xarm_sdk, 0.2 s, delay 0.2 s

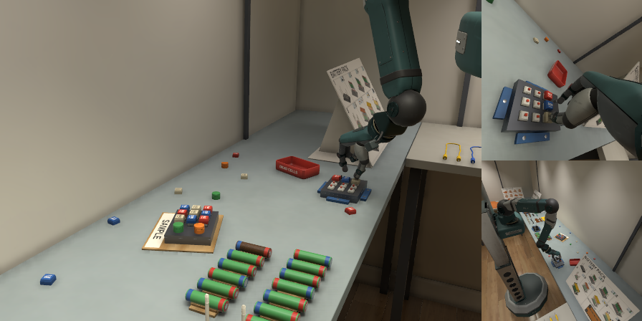R 345 -245 53, 6 -24 -97, 85 -50 17, 11, tips 14 29 124, 16 66 126, 7 44 74. Base. Camera 163 833 426, 39 -87 -31, -91 -41 1
arm.set_servo_cartesian([345.0, -244.7, 52.7, 169.9, 10.0, 57.4])
arm.set_gripper_position(100)
arm.move_thumb(14.4, 28.9, 123.8)
arm.move_index(15.5, 66.4, 125.6)
arm.move_middle(6.5, 43.9, 73.8)
base.move(0.0, 0.0, 0.0)

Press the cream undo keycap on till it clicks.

arm.set_servo_cartesian([345.7, -245.5, 37.4, 170.1, 9.9, 57.5])
arm.set_gripper_position(124)
arm.move_thumb(15.8, 25.9, 124.9)
arm.move_index(15.4, 66.6, 125.6)
arm.move_middle(6.5, 43.9, 73.4)
